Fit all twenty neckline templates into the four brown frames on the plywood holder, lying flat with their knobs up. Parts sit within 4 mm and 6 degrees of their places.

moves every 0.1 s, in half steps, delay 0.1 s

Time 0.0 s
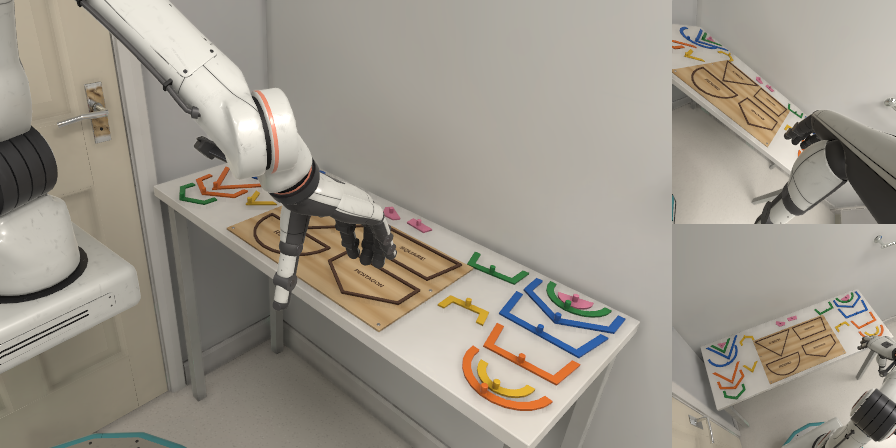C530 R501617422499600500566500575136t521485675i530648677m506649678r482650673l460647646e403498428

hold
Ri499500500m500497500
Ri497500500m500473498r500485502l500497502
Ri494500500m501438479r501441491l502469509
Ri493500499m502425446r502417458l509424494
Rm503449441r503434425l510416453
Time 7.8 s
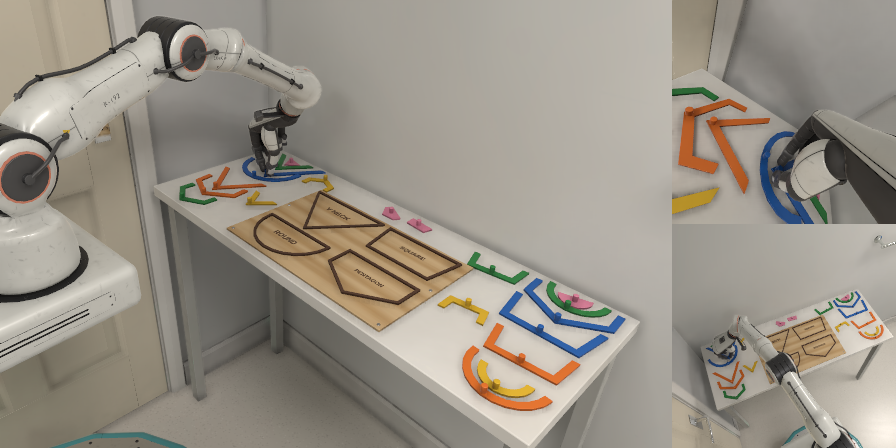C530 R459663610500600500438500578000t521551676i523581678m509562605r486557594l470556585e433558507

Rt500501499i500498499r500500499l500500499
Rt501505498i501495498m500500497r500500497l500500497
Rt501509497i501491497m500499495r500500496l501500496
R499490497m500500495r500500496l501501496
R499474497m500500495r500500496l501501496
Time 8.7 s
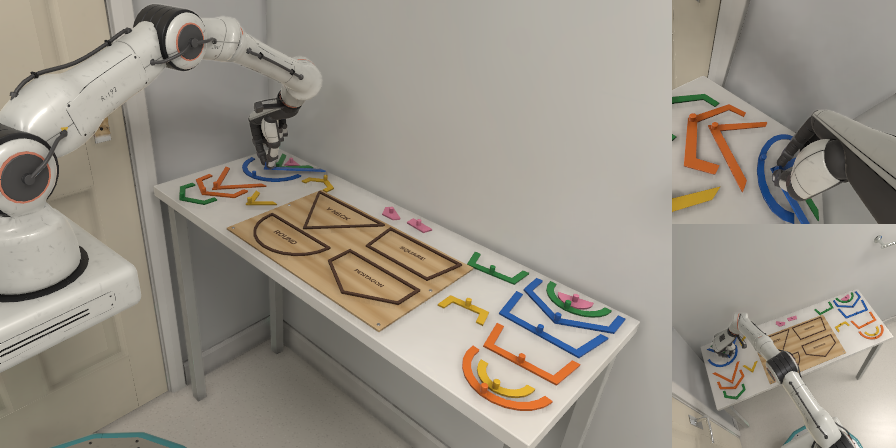C530 R460656608500600501438499579000t521552676i523580678m509562597r486557586l470557577e432551504

R541480411503504499500t502509498m500500496r499501496l500501497
R543490405503504499500m500500496l500501497
R543496405503502499500m500501496r500502498
R543498405501502498500
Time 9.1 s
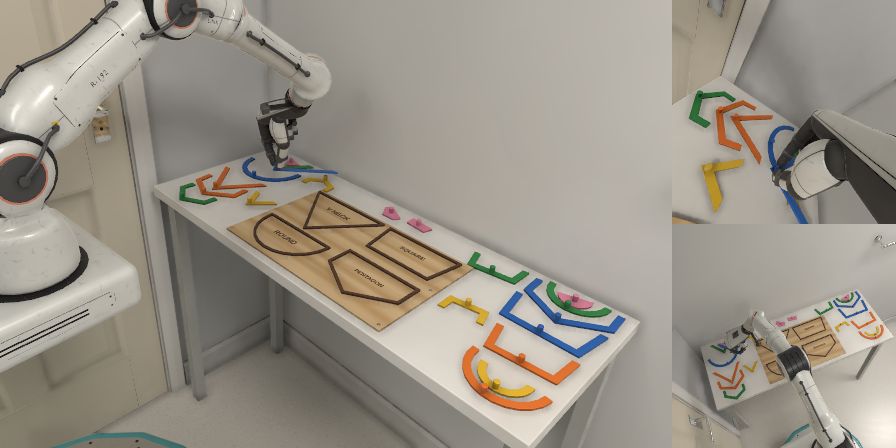C530 R469650590503600505440498580000t521552676i523580678m509562592r486558581l469559573e434536493

R546500404501504498500
R545500406501504496500i501491497m500501499r499502499
R545500406501502496500
R542500407501502498500
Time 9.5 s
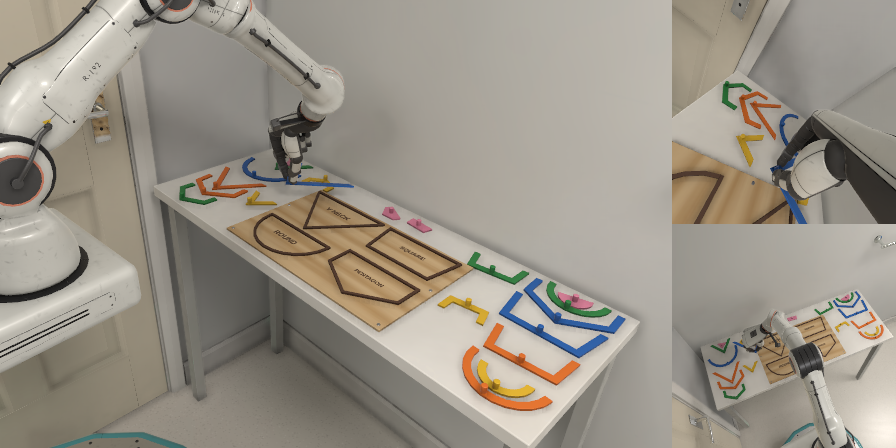C530 R479650570505600507442497582000t521552676i523580678m509564589r486560580l469559572e437528482

R542504407501504498500
R543510405501504496500
R538518418
R527528440501502498500
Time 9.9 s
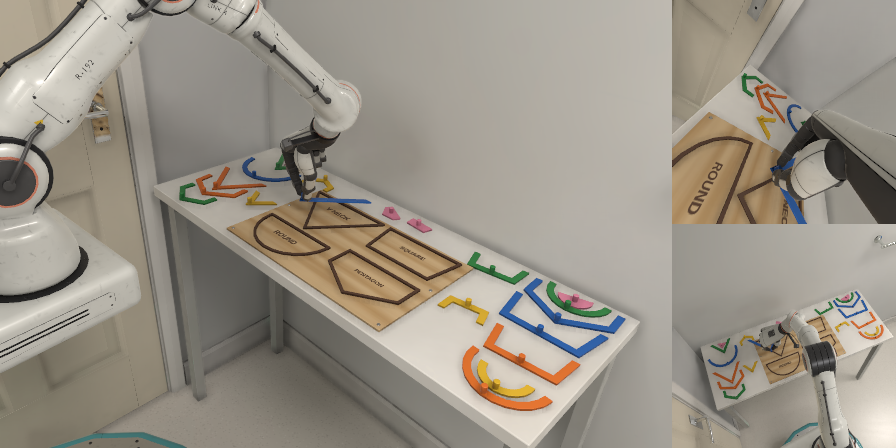C530 R489651550508599510444496583000t521552676i523580678m509564589r485561580l469559572e440524472

R516534463
R506530485
R501520498
R498510499
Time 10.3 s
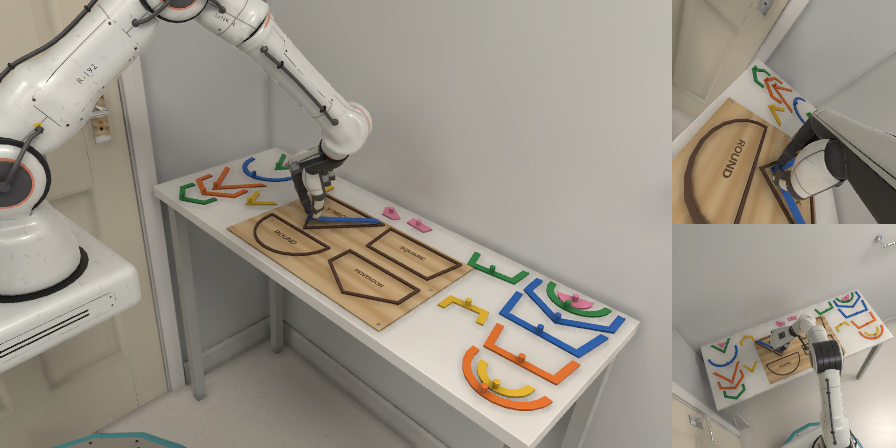C530 R493657541508599511445495584000t521552676i523580678m509564589r485561580l469559572e444526469

R498502499
hold
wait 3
R497498501
hold
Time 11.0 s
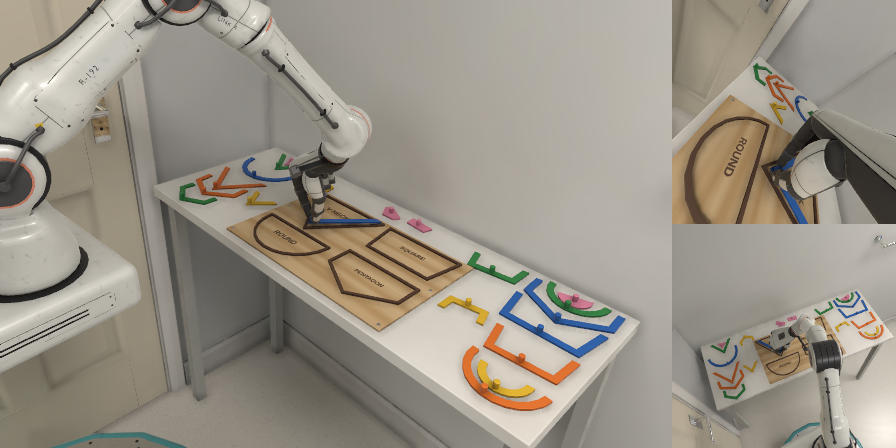C530 R493659541508599510445496584000t521552676i523580678m509564589r485561580l469559572e444527470

hold
hold
R495504496507500494500
R492508493511500487500
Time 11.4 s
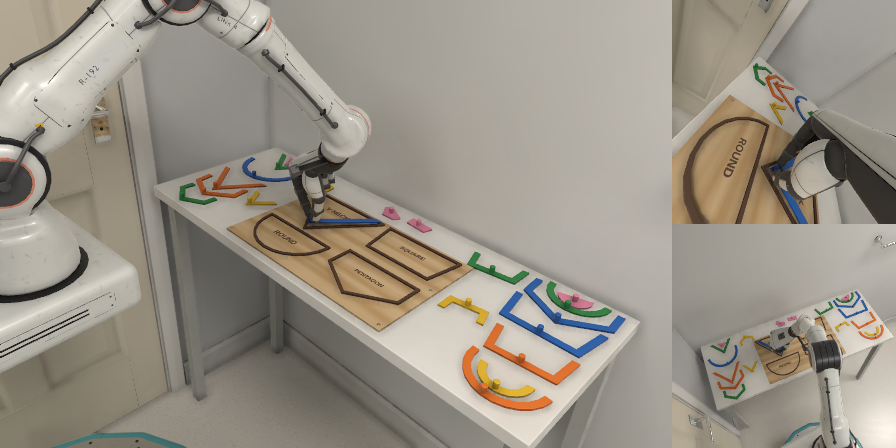C530 R493659541508599510445496584000t521552676i523580678m509564589r485561580l469559572e444527470

R494508493508500490500
R495506496
R497504497
R495500496499500502500
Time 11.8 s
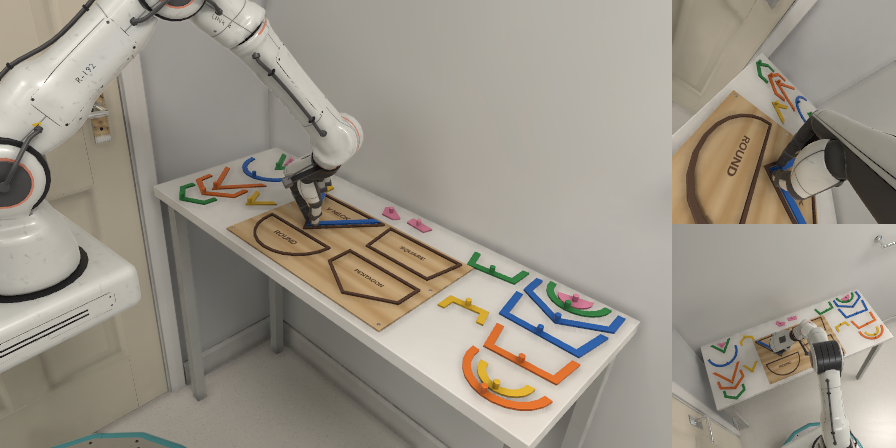C530 R492661541514598516445495583000t521552676i523580678m509564589r485561580l469559572e443525469

R497498497497500503500
R501500498493500506500
R500502500493500506500
R500502500496500505500
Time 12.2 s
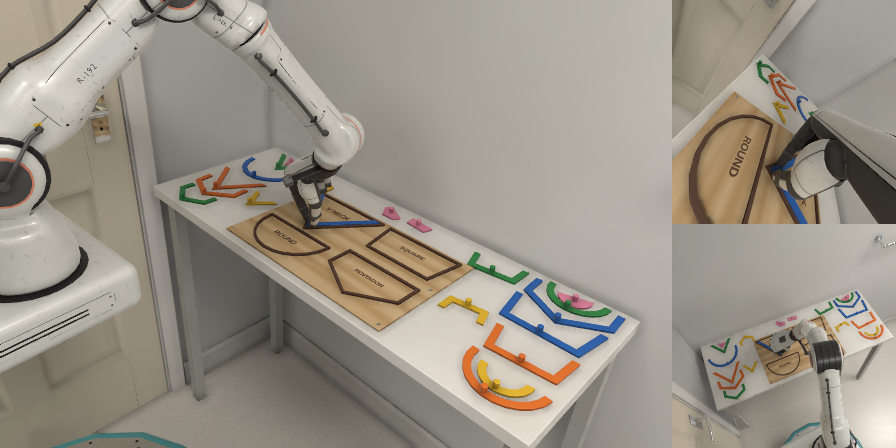C530 R492661540512598513445495583000t521552676i523580678m509564589r485561580l469559572e444526469

hold
hold
Rt501506498i501493498
Rt500502499i500498499
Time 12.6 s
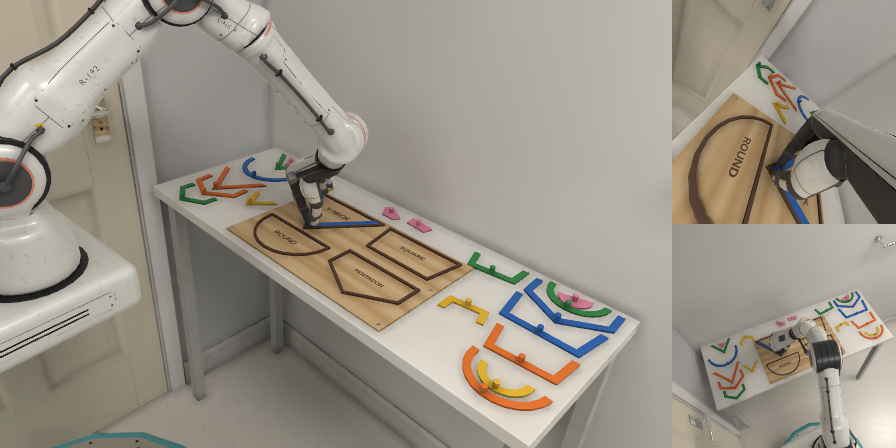C530 R492662541509599511445496583000t521552676i523580678m509564589r485561580l469559572e444527470

R498498499t500499500i500501500
Rt500499500i500502500
Rt500498500i500502500
Rt500498500i499503500
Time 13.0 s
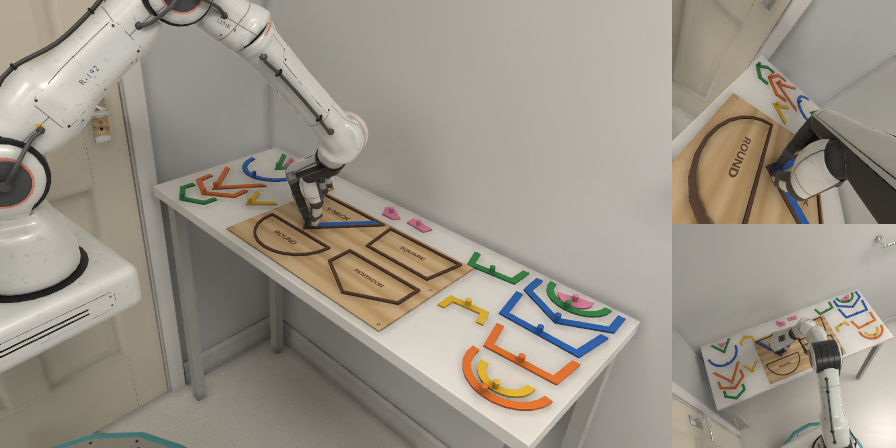C530 R492662541509599511445496583001t521550676i523581678m509564589r485561580l469559572e444527470

Rt500497500i499504500
Rm500500503r500499502l500499502
Rm500498509r500500505l501496504
Ri500501500m500499506r501499506l500498507
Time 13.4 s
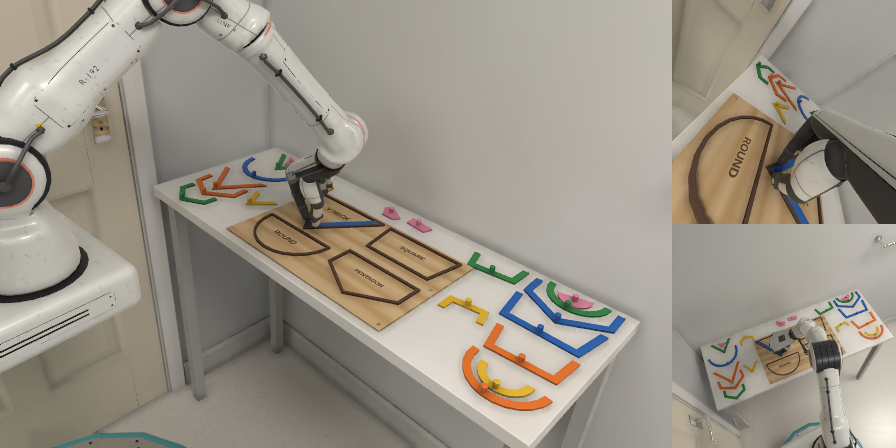C530 R492662541509599511445496583006t521547676i522585678m509564591r485560581l469558574e444527470

R499496497m499499509r501499504l500499504
R499480497m499499507r500496506l501500502
R495464502m500499507r500497505l501500502
R470464523497498501500m500500503r500498505l501500502
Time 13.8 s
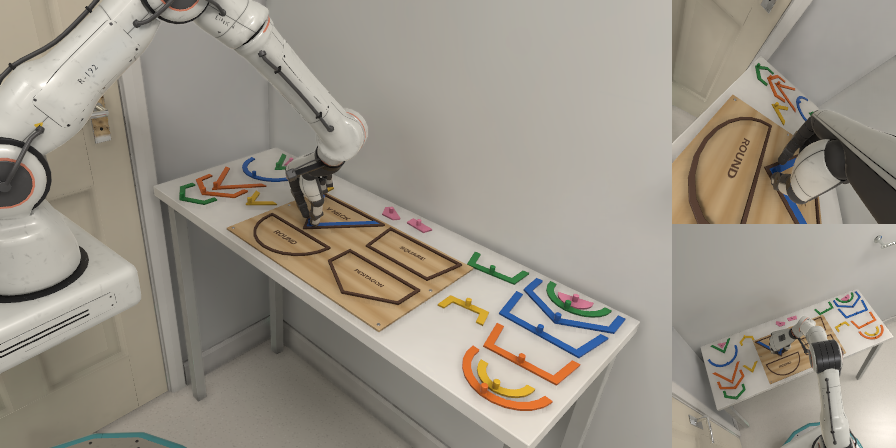C530 R492659541510599511445496584005t521547676i522586678m509562602r486557589l469556579e444526470

R440472545497496503500m500500503r500500503l500500502
R421484560496496505500r500501502l500500502
R414492561496496505500l500500502
R411496564497496503500r500500501l501500502
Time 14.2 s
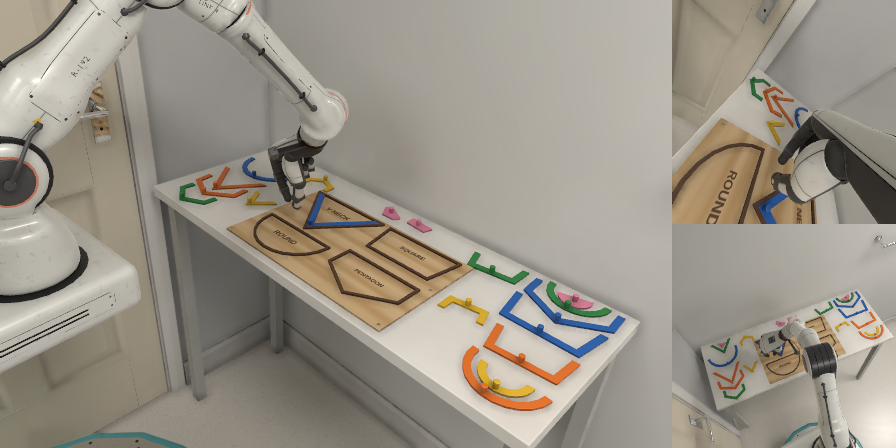C530 R479654551507599509443497582005t521547676i522586678m509561606r486557593l469556582e437522473

R410498566497496503500l501500502
R415498564497496503500
R416498562499496504500
R416496562499496504500
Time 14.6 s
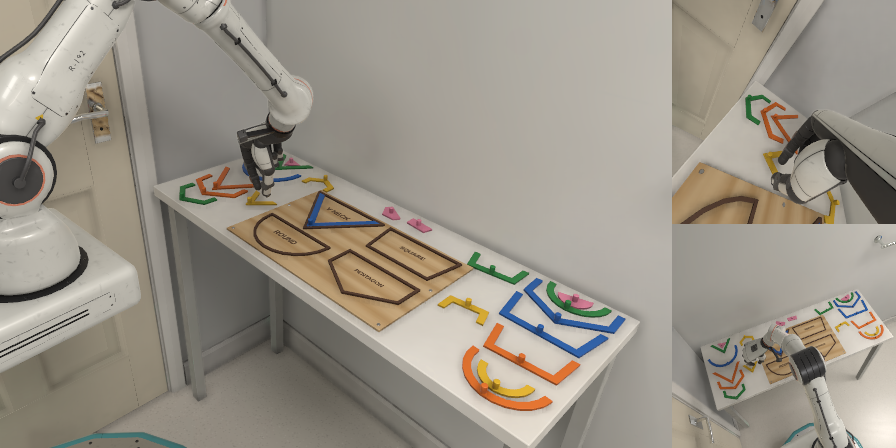C530 R459654565505600505441499581005t521547676i522586678m509561606r486557594l470556584e429521480

R414498563496496505500
R414498563
R416500562499496504500
R428506554499496504500
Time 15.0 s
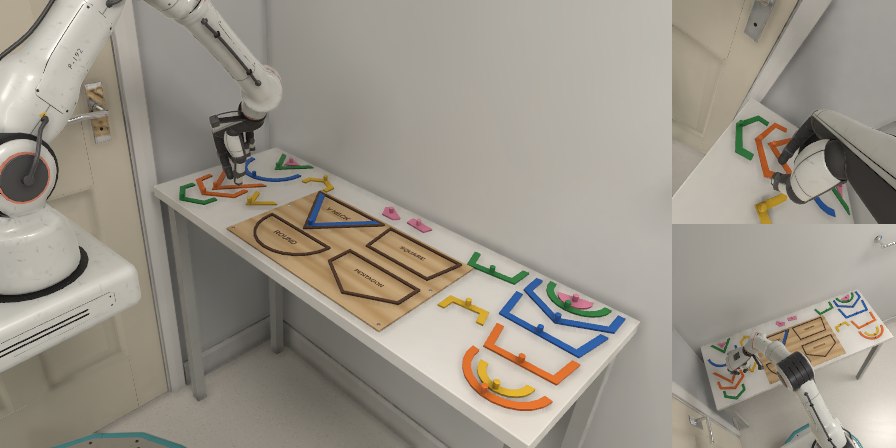C530 R440654579502600501439500579005t521547676i522586678m509561606r486557594l470556584e421522488

R440512544499498504500
R461516528501498503500
R480516514
R494512504
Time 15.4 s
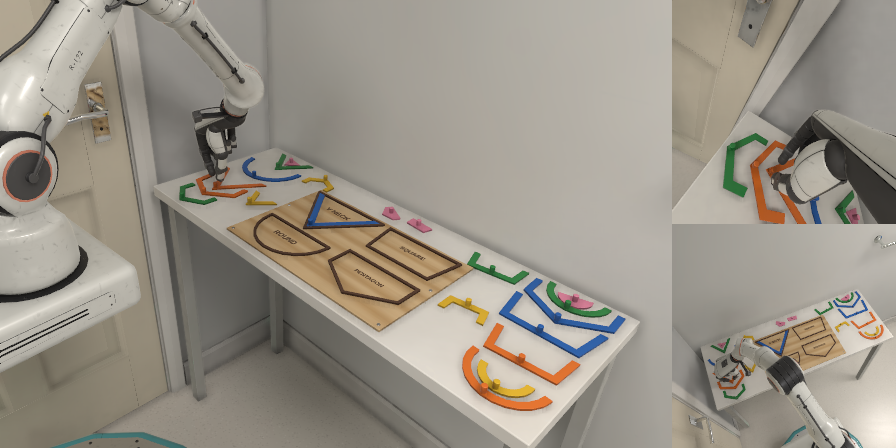C530 R428657588501600499437501578005t521547676i522586678m509561606r486557594l470556584e417525495

hold
hold
hold
hold
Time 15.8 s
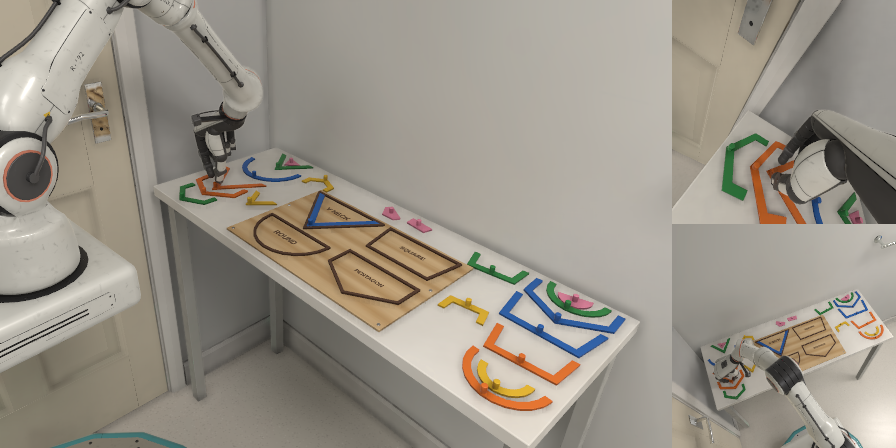C530 R428659588500600500437500578005t521547676i522586678m509561606r486557594l470556584e417526496

hold
R501498496
hold
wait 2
R499508497
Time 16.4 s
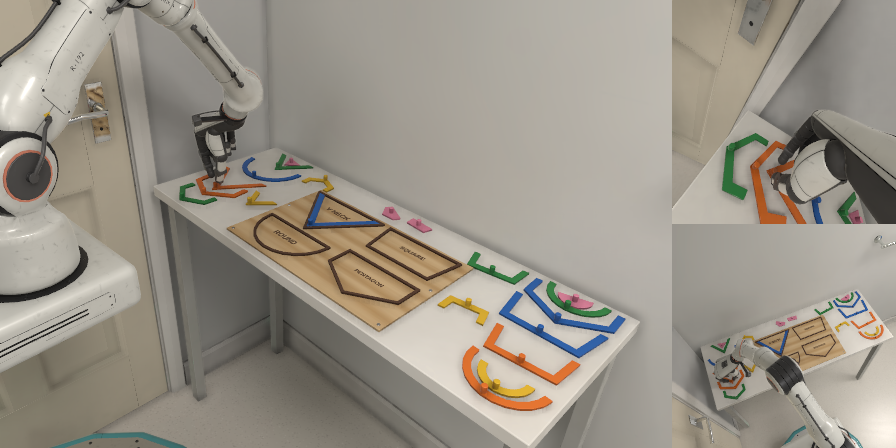C530 R428659588500600500437500578005t521547676i522586678m509561606r486557594l470556584e417526495

R499518497
R499520497
R499514497500500500500
R499508497
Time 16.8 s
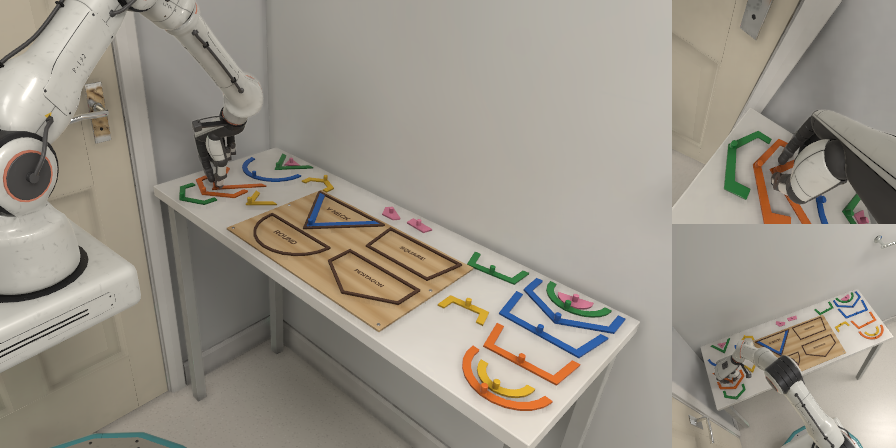C530 R428662588500600500437500578005t521547676i522586678m509561606r486557594l470556584e418528497

R501500498
hold
hold
Rt500502500i500498500
Rt500504500i500496500
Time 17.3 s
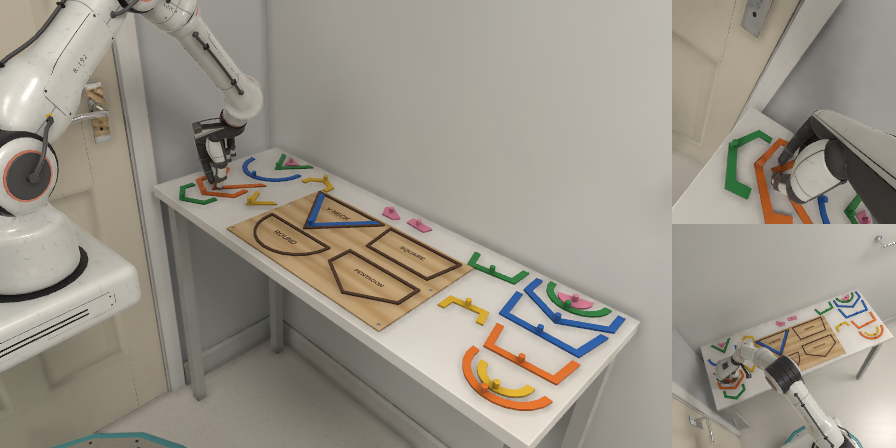C530 R428663588500600500437500578005t521547676i522586678m509561606r486557594l470556584e418529497

Ri500495500
Rt500504500i500495500
Rt500504500i500495500
R501500498t500501500i500498500
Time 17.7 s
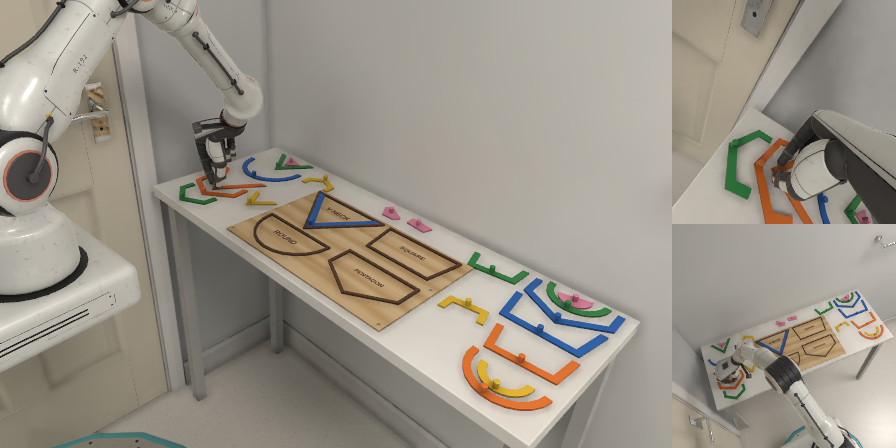C530 R428663588500600500437500578000t521551676i523581678m509561606r486557594l470556584e418529497

Rt501504499i501495498m500500498r500500498l500500499
Rt501508497i501492496m500499495r500500496l500500496
R500496496t501509497i502491497r500500496l501501496
R500480496t501510497i502490497m500500495r500500496l501501496
